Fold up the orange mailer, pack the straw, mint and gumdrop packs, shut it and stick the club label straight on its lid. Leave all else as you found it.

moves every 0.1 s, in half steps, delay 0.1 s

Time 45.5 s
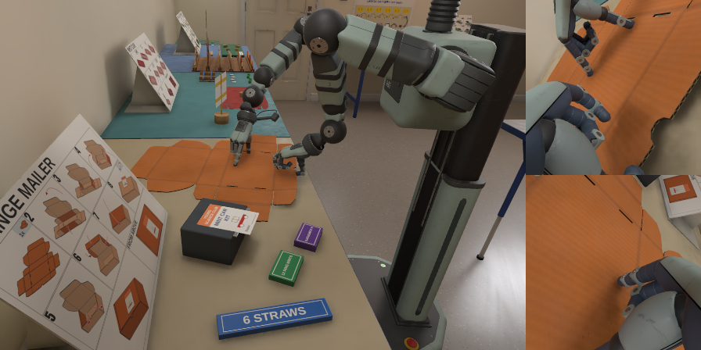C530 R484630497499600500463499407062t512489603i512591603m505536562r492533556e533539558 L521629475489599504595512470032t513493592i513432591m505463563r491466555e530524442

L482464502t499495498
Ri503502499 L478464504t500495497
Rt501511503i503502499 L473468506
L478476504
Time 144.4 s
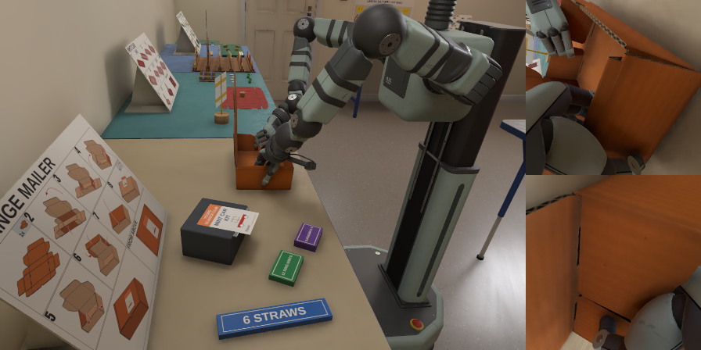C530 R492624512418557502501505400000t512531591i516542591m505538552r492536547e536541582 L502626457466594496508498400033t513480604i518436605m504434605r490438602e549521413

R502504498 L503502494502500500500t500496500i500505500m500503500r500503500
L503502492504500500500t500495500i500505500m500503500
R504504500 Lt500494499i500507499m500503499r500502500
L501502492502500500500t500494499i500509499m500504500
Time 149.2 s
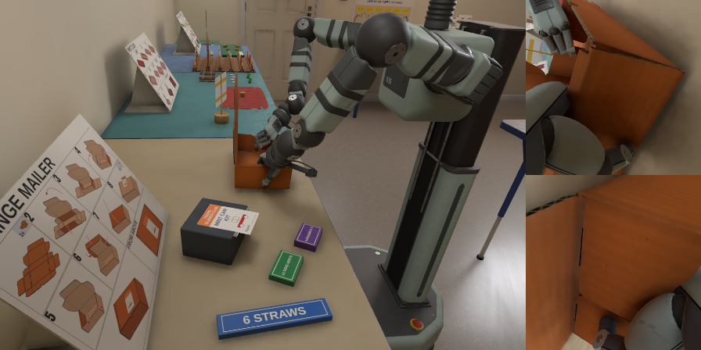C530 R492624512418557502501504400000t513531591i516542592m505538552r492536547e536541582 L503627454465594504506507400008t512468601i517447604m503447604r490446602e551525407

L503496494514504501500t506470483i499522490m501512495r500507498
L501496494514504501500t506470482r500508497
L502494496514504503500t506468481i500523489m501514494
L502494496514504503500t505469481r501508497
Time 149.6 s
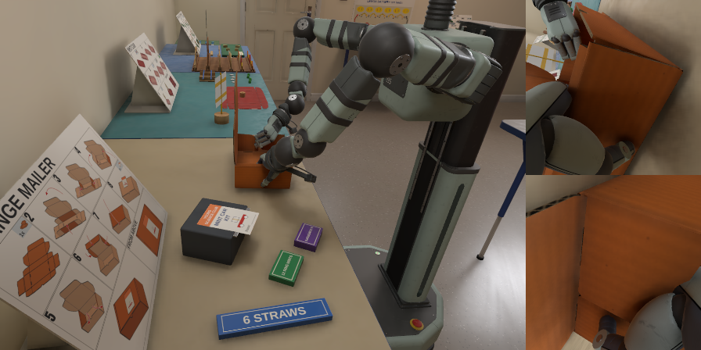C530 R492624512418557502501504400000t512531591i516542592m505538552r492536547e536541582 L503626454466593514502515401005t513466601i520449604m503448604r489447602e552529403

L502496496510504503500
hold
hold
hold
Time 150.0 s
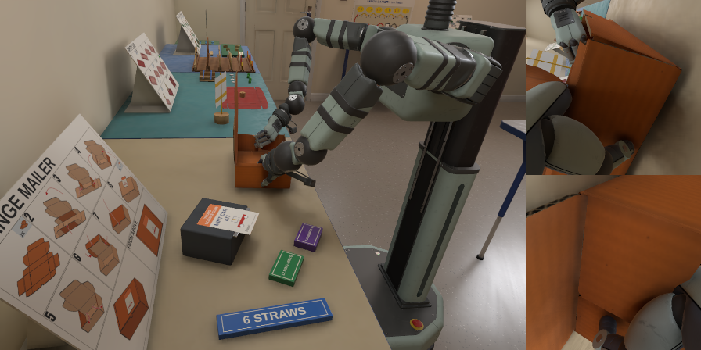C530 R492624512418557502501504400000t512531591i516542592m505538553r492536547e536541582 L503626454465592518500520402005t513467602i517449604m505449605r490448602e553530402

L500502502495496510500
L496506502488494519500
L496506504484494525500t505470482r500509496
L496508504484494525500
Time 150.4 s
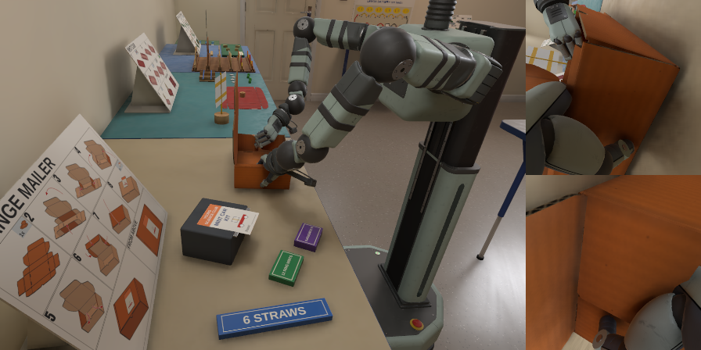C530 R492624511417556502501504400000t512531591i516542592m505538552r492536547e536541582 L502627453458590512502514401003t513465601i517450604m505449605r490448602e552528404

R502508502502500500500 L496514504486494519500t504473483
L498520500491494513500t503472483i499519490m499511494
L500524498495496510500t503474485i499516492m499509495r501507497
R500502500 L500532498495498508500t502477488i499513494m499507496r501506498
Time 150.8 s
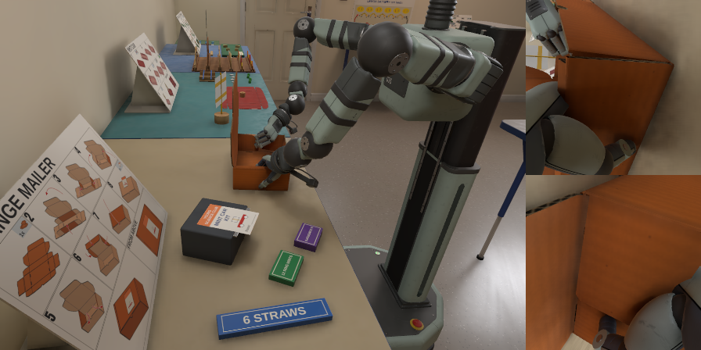C530 R492624512417556502501505400000t512531591i516542592m505538552r492536547e535541582 L501628454450586503505506400003t514467602i518452604m504450604r489449601e551528406

L500534496t503479490i500510496m500504498r501502500
Lt502484494i501507498m500503499
L500534496t501494498i499502499m500501499r500501500
Lt500499500i498500500m500501500r500500499
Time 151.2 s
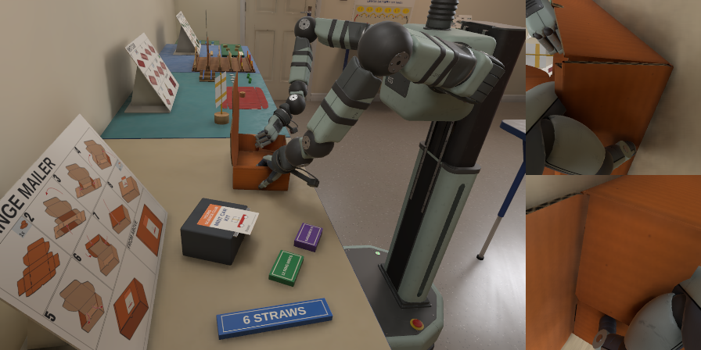C530 R493624512418556502501505400000t513531591i516542592m505538552r492536547e535541581 L501628454449586501505505400005t513468603i516452604m503450604r490449602e550528407

Lt500499500i499500500
Rt504520487i504483486 Lt501499499i499499500m500499500r500499500
Rt501507496i501493496 L503518494i500499500m500498500r499498500
Rt500499500i500500501 L503506492t501499499i500498500m500497500
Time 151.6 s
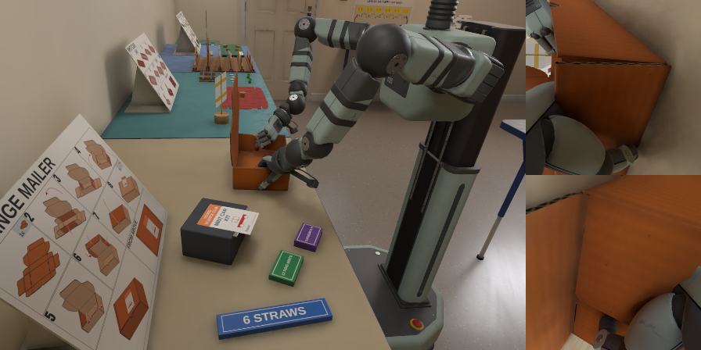C530 R493624512418557502501505400000t512531591i516542592m505538552r492536547e535541582 L501629455449586501505505400008t512472603i514451603m503450604r489449601e550528407

R496500500i500501500 L503494494t501501499i500496500m500496500r500496500
R498496502 L503482494i500498500m500498500r500498500
R502488502 L502464498502500498500t500507501i500494501m500495501r500495501
R506476501t500498500i499502501 L502448500503500492500i502495502r500497501e516460495
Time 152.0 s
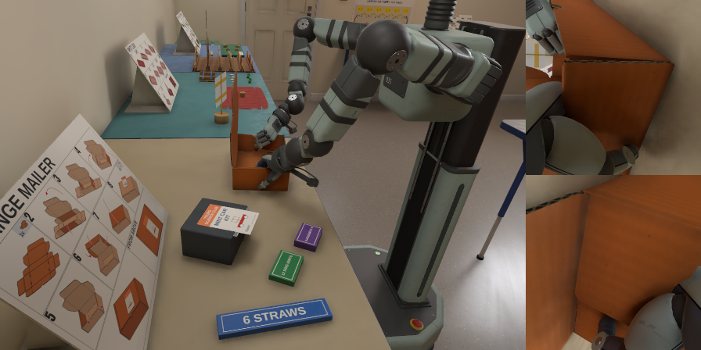C530 R492624512418557502501505400000t512529591i516543592m505538552r492536547e536540582 L501626454448586501505504400012t513472602i514448604m503447604r489446601e552524406

R508460501t501494499i499507500m500500501r500499501 L502440502501500486500t499509502i502491502m500493501r501494501e518454500
R508450503500500500500t501498499i499505500m500499504r500499503 L502440504501500484500t499504501i502496500m500497500r501498500
R507450509499500492500t501498500i499506500m500500505r500499504 L501446506503498484500t500505501i501494500m500496500r500495500
R506458519498498482500t501498500i499504500m500500505r500499505 L499454508503496484500t500501500i501498500m500499500r500499500
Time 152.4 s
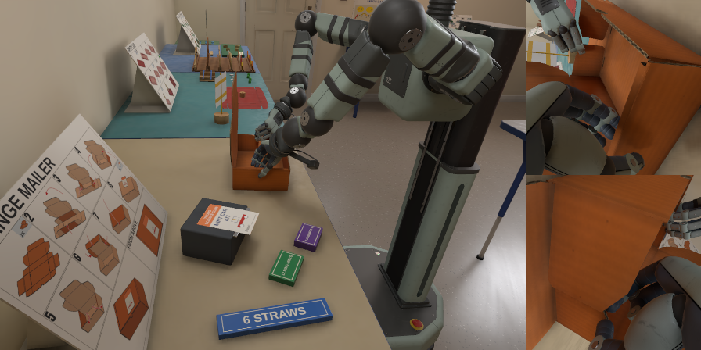C530 R493615512418557502501505400005t513526590i515549592m505537555r492535549e539532585 L501614454457590502506505400028t512481604i517440605m503440605r490441602e556514407

R503472530496498472500t500494500i499507499m500499505r500499504 L499464510503492484500t500504500i501496500m500496500r500496500
R503486538495498465500t501498500i500502499r500499504e530462529 L501472516503488486500t500502500i501499500m500498500r500499500
R502496544495496461500t500496500i499504500m500499503e526476524 L502482518503484488500t500505500i500496500m500496500r500495500
R500500544495496461500t500497500i500503500m500500502e521480518 L502488520503482490500t500502500i500498500m500499500r500498500
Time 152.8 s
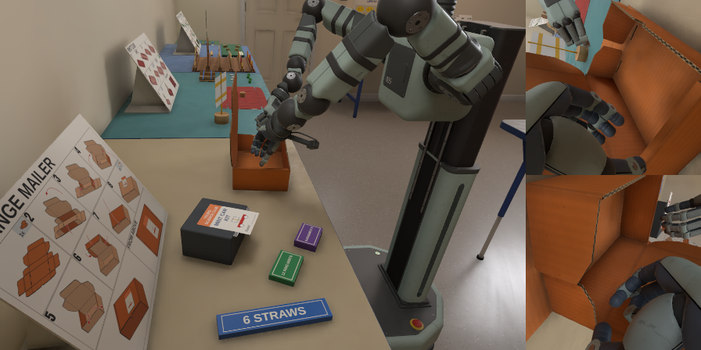C530 R494611519432573499504501400011t514522591i515554591m505536561r492534555e545523591 L501607457467594501514506401034t512484604i518436605m503437605r489437602e558509409

R498500542497496462500t499494500i499506500e513486509 L502492522505480490500t500505500i500495500m500496500r500495500
R500502542497496462500t500498500i500503500 L502494520505478490500t500502500i500498500m500498500r500499500
R501502540495496461500t500496500i500504500 L502496522505478490500t500504500i500496500m500495500r500496500
R501502540495496461500t500497500i500503500 L502498522505478490500t500501500i500499500m500498500r500499500
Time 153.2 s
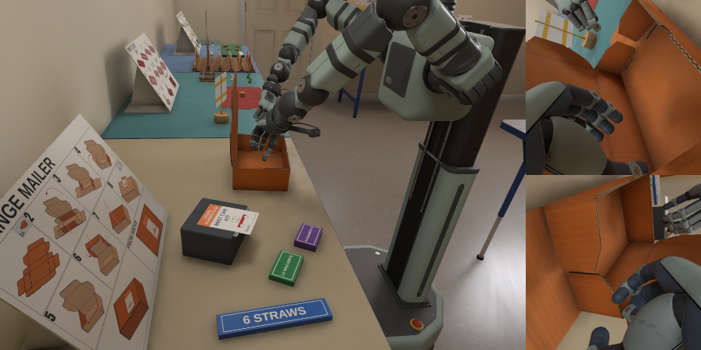C530 R495612528456589494507497400018t514517590i514559592m505536562r492534555e548521593 L501606461475597499530507405042t512488604i518432605m503434605r489433602e557508411

R500504542495496461500t499494500i499506500 L502500524505478490500t500504500i500496500m500496500r500495500
R500508542497496462500t499497500i499502500 L502500524505478490500t500502500i500498500m500499500r500498500
R500516544497496462500t499495500i499504500 L504500522505478490500t500505500i500495500m500496500r500496500
R500528544495496463500t500497500 L504500522503478492500t500502500i500499500m500499500r500499500
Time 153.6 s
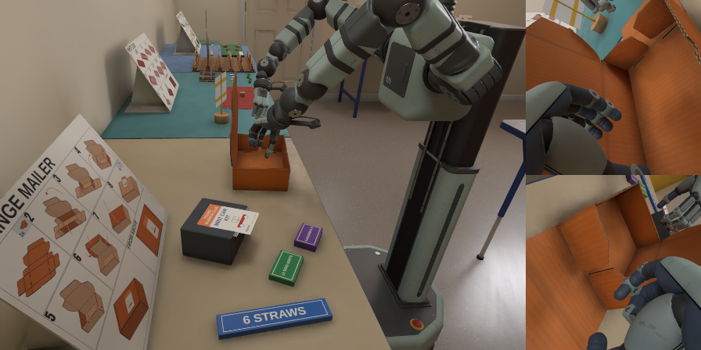C530 R495614537483598490508492401025t513512591i513564592m505536562r492534555e546524592 L502606467482598499546507411049t512491604i518429605m503430605r489429602e556507415

R501558538496498472500t500496501i499504500 L502500522503478492500t500504500i500496500m501496500r500496500
R501580532499498484500t500499500i500503500 L502502524505478490500t500502500i500499500m501498500r500498500
R502558518501498494500 L502506522505478490500t500505500i500495500m500495500r500495500
Rt500501500 L502510522505478490500t501502500i500498500m500498500r500499500
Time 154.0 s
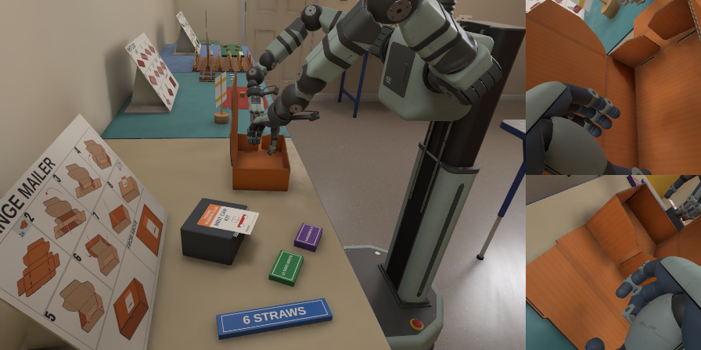C530 R495627546501599488508488401031t513509591i513568592m505536562r492534555e541535590 L502607472490599499560505420056t512495604i518426605m504427605r489426602e554507419

Rt500501500 L504514522505478490500t501504500i500496500m500496500r500496500
L506524521505478492500t500502500i500498500m500498500r500498500
L503550516503482494500t500505500i500495500m500495500r500495500
L501574512503486494500t500507500i500493500m500493500r500493500
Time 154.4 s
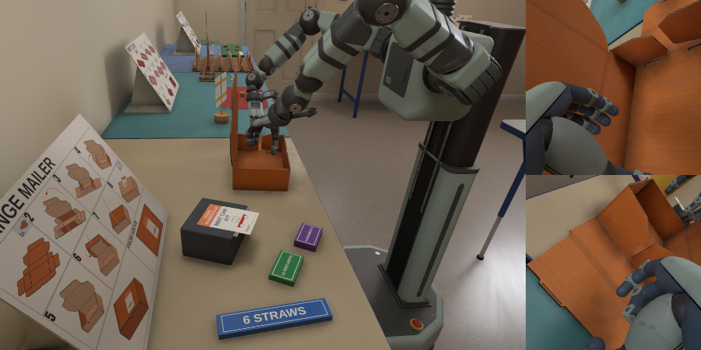C530 R495628545501599488508488401030t513510591i513568592m505536562r492534555e541535590 L503611477496600501573503431064t513498605i518421605m503423605r489422602e550511424

R500500498 L502584504500492496500t500510499i500491499m500490500r500491500
L502582500t500509499i500494499m500491500r500492500
L502564498r500494500
L504542498
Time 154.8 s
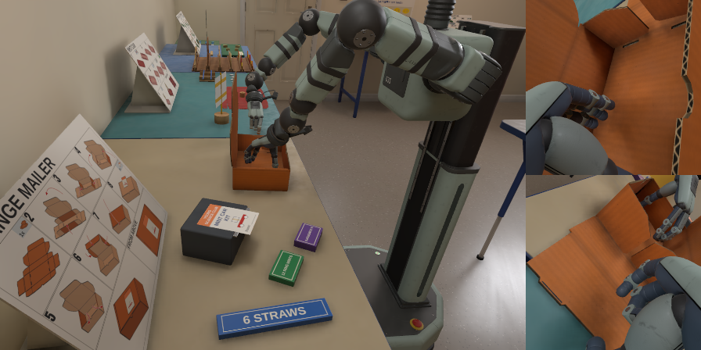C530 R495628545501599488508488401030t513510591i513568592m505536562r492534555e541535590 L503629478499600501576501435081t513510603i518411604m503412605r489412602e544524427

L506526495
hold
Lt501498501
Lt501497501m501498501
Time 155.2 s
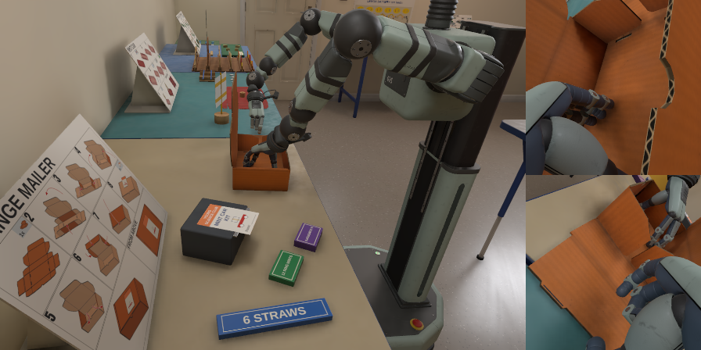C530 R496628546501599488508488401030t513510591i513568592m505536562r492534555e541535590 L502630479497600501576503435081t512513602i518411604m503412604r489410602e543525427

hold
Lt501496502
Lt501495502m500497502
R498496498
Lm500496502
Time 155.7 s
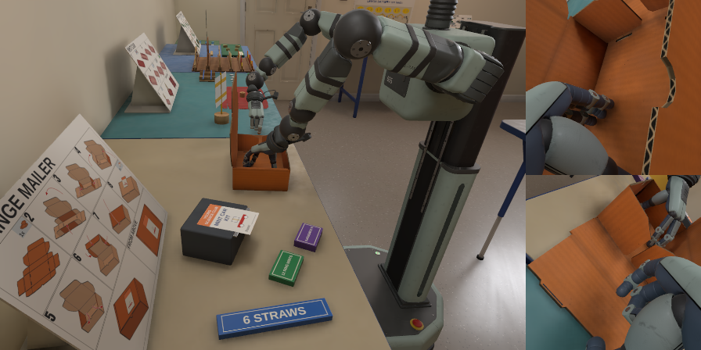C530 R496628545501599488508488401030t513510591i513568592m505536562r492534555e541535590 L502630479497600502576504435081t512512603i518411604m503412605r489410602e543525427

L506524495498500496500t502495502
hold
Lm500496500
R500508498500502500500 Lt502495502
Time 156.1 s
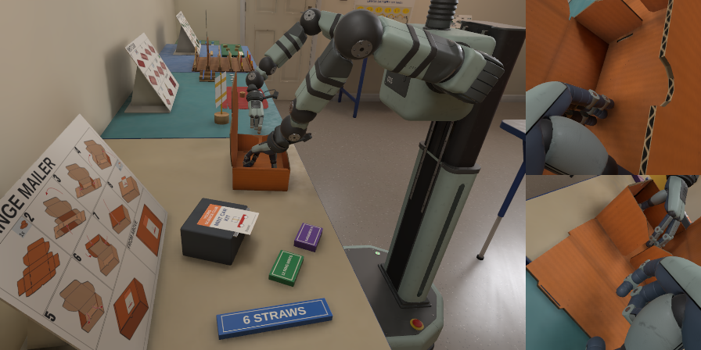C530 R495627545501599488508488401030t513510591i513568592m505536562r492534555e541535590 L502630478496600502576504436081t512512603i518411604m504411606r489410602e543525427

R502518496500504500500 L505522494
R502526496500506500500
R503528494500508500500 Lt502495502m500496500
R501520494
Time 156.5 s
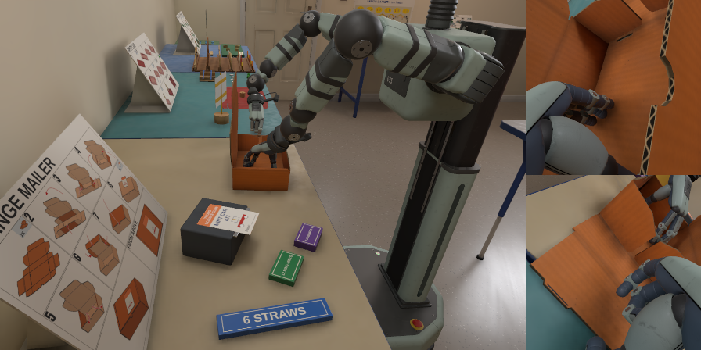C530 R496631545500599488505488401030t513510591i513568592m505536562r492534555e541538590 L502630478497600502576504435081t513511603i518411604m504411606r489410602e543525427

R502510498 Lm499495500
Lt502494502
hold
hold
R500508496
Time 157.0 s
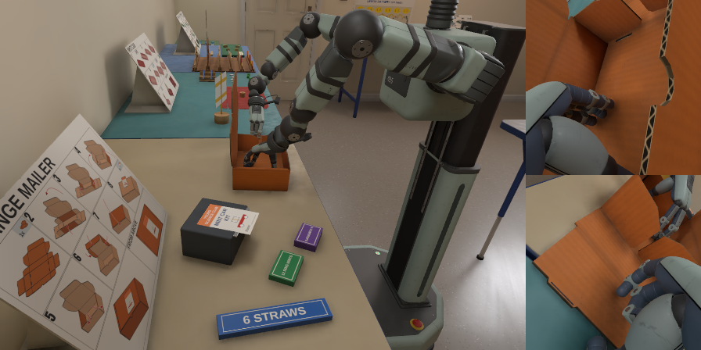C530 R496632544499599489503489401029t512511591i513568592m505536562r492534555e540538590 L502630478497600502576503435081t512511603i518411604m503410605r489410602e543525427

R501506494t501499500
R501504488498500498500
R502504482
R502506480 Lt503494502m499495500
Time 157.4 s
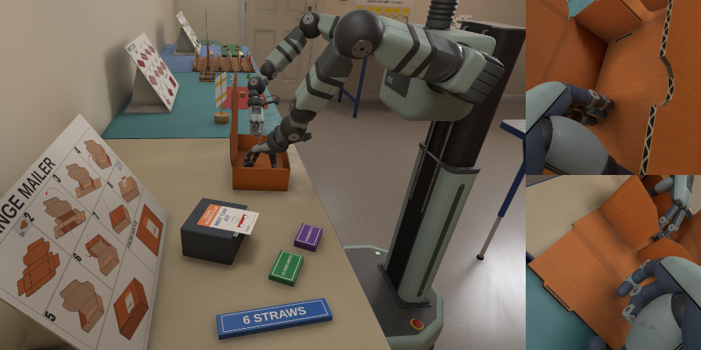C530 R496632542500599488503488401030t513510591i513568592m505536562r492534555e540538589 L502630478497600502576503435081t512511603i518411604m503410605r489410602e543525427

R502504482
R503500486
R503492488
R501484488 Lm500495499
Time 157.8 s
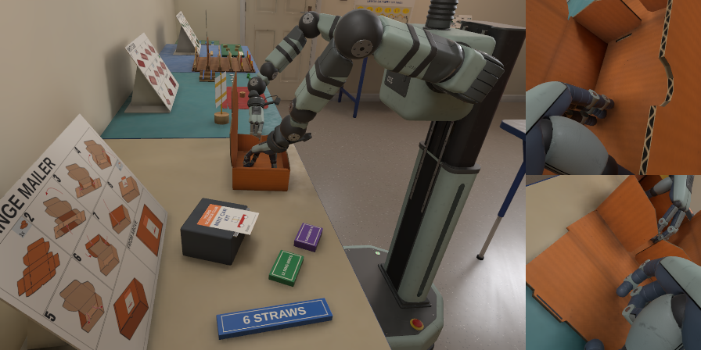C530 R496631541500599488503488401032t513508591i513568592m505536562r492534555e540537588 L502630478497600502576503435081t512511603i518411604m503410605r489410602e543525427

R501476488t501503499
R501470486t500504499
R502466482t500505498e509480507
R502466478 Lm500497500
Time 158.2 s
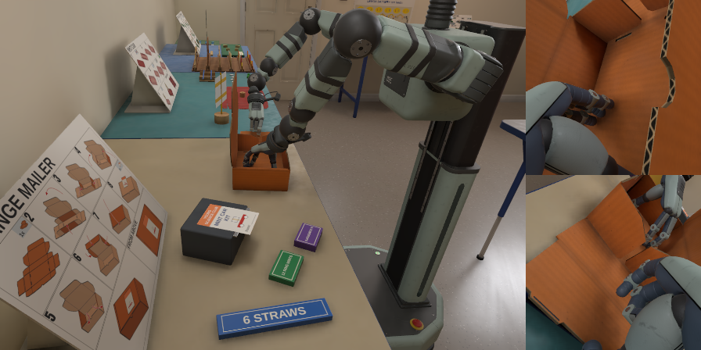C530 R496626540500599488502488401033t514507592i513568592m505536562r492534555e541533590 L502630478497600501576503435081t512512603i518411604m503409604r489410602e543525427

R502468474t499506498 Lt503493502m500497501
R503470470t499506497 Lm500498501
R503474466t499506497 Lt504492502
R502484474
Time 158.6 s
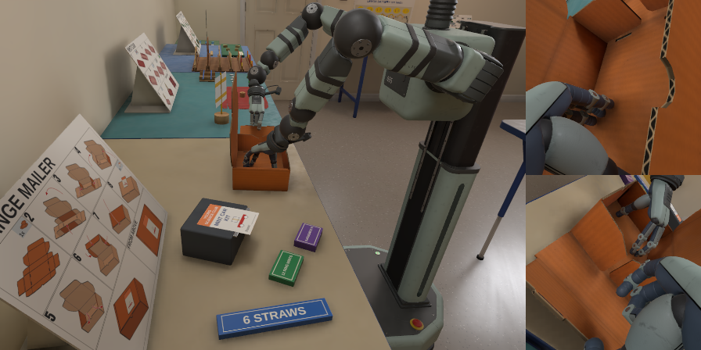C530 R496619536500599488502488401030t513510591i513568592m505536562r492534555e542529589 L502630478497600501576503435081t512512603i518411604m503409605r489410602e543525427

R501498484t499504498 Lm500499501
hold
Rt499501499
Lt503492503m499500501
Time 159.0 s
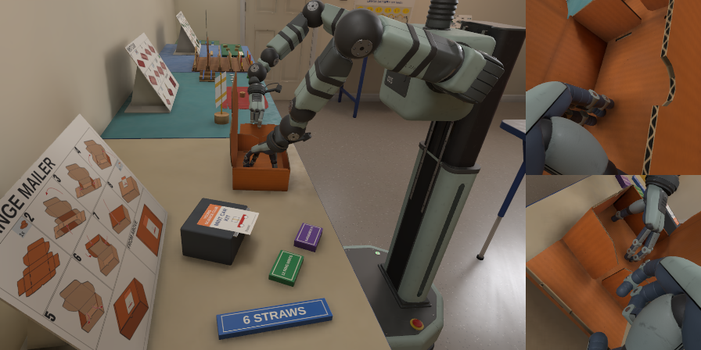C530 R496618535500599488503488401027t513513590i513568592m505536562r492534555e542528589 L502630478497600501576503435081t513511603i518411604m504409605r489410602e543525427

R501508494t499500500 Lt503491503
R501518514t499499500 Lm499501501
R503532540498502500500
R502548546t499499500
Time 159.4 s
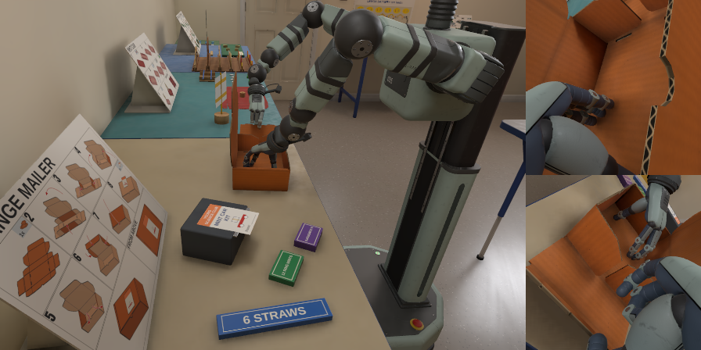C530 R496621539500599488502488401027t513512590i513569592m505536562r492534555e542530591 L502630478497600502576503435081t513511603i518411604m504409605r489410602e544525427

R501558538500500500500t500498500
R501550514 Lm499502501
R501530488
R501510470
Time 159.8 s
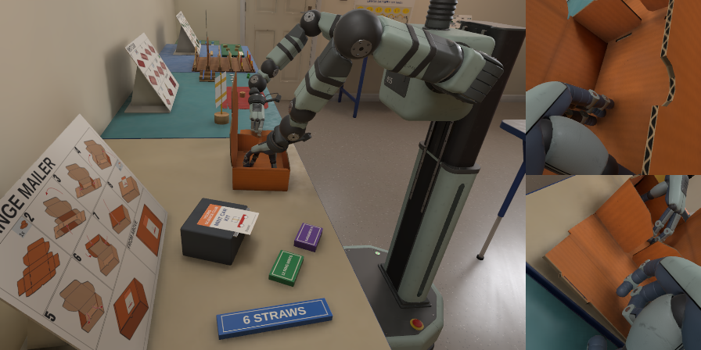C530 R496631543500599488502488401029t512511590i513569592m505536562r492534555e541537590 L502630478497600501576503435081t513511603i518411604m503409605r489410602e544525427

R501498462 Lt503491503
R502472458 Lm499503501
R500440458
R500426450
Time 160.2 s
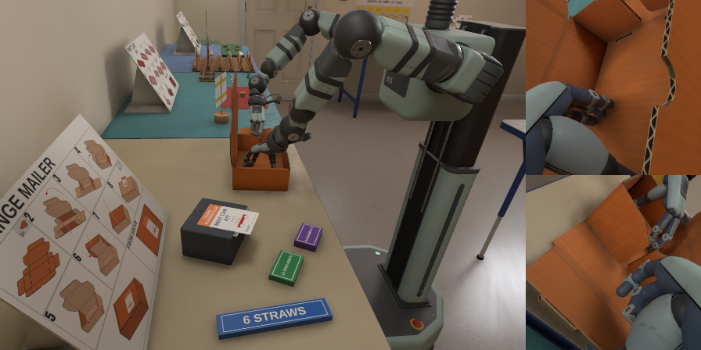C530 R497625535500599488502488401030t513510591i513569592m505536562r492534555e540532588 L502630479497600501576503435081t513511603i518411604m503409605r489410602e543525427

R501428440e503462490 Lt503490503
R500434432496500500500 Lm500503502
R500442428490500499500
R501454422480500498500 Lm500504502
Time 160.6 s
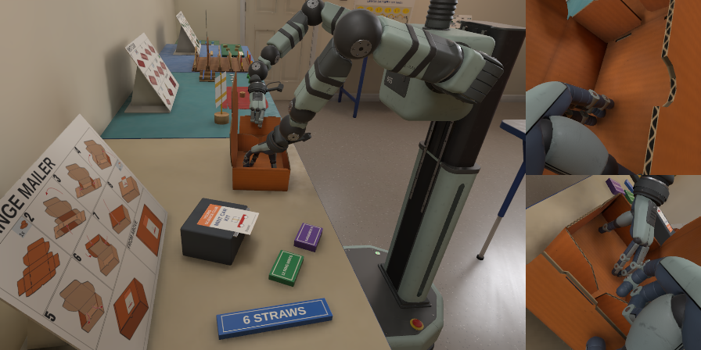C530 R497611521500599485502485401030t513510591i513569592m505536562r492534555e541526586 L502630478497600501576503435081t513511603i518411604m503409605r489410602e543525427

R501464420472500500500
R501482422468500499500
R500500428464500499500t500501500 Lt503490502
R500508476470500497500 Lt503491502m500505501
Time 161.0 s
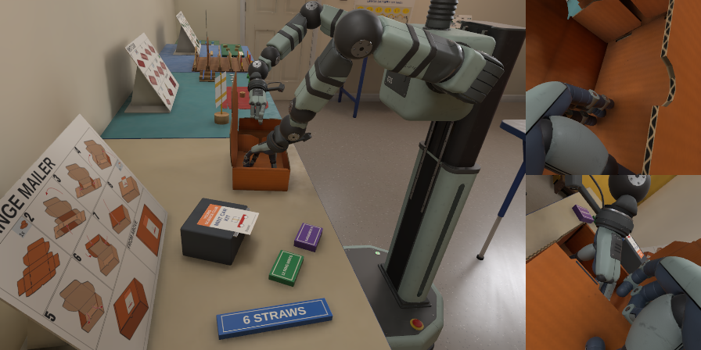C530 R497605504500593463502463407030t513510591i513569592m505537563r492534555e538532585 L502630478497600501576503435081t513511603i518411604m503409605r489410602e543525427

R498506544478500498500
R497502586
R500502596498500500500 Lm499505502
R499484584510500499500 Lt502489503
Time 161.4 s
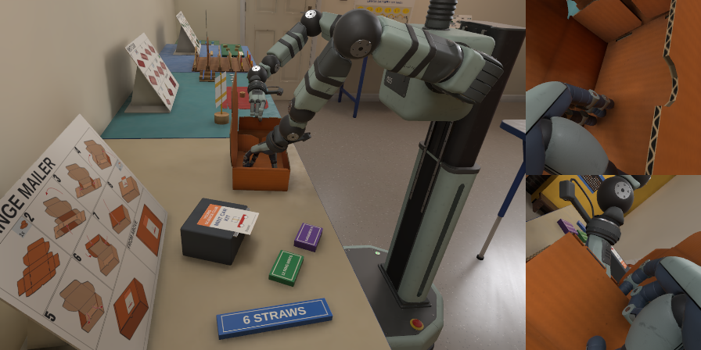C530 R497605517501589454502454411029t513511591i513569592m505537562r492534555e544536593 L502630478497600501576503435081t513512603i518411604m503409605r489410602e543524427

R498460566518500500500t500501500i500499500
R500440544t500502500i500498500 Lm499506502
R502434528502500500500t500506499i500495499m500500499r500500499e530474525 Lt502488503
R502444524492500499500t500501500i500499500e528494527
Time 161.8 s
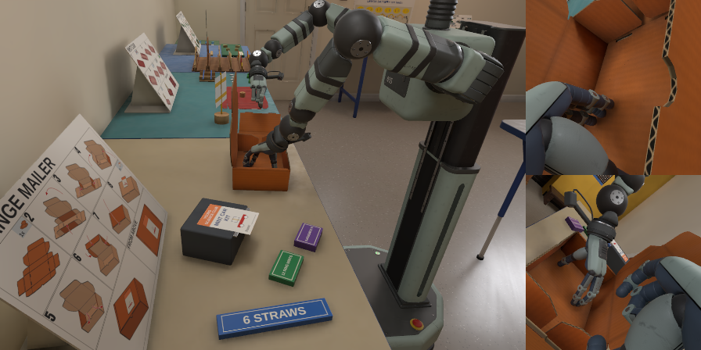C530 R497592529500592460502460408024t513514590i513565591m505536562r492534555e550527599 L502630478497600501576503435081t513512603i518411604m503409605r489410602e543524427

R504462526484500499500t500502500i500498500m500500501r500500501 Lt502488503
R502480520486500499500t501506499i501493498m500500499r500500499
Rt500499500i500499500m499500500r500500499 Lm500507502
Rt501498500m500500501r500500501
